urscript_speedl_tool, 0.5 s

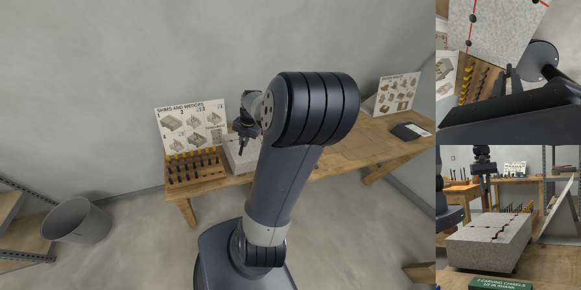R 120 499 471, -1 100 0, 83 1 -56, 14. Base. Camera 699, 0 74 68, 100 0 0

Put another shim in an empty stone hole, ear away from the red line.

speedl(in_tool([0.207, 0.169, -0.018, 0.00, 0.00, 1.07]), a=5)
rq_move(255)
set_base([0.000, 0.000, 0.000])
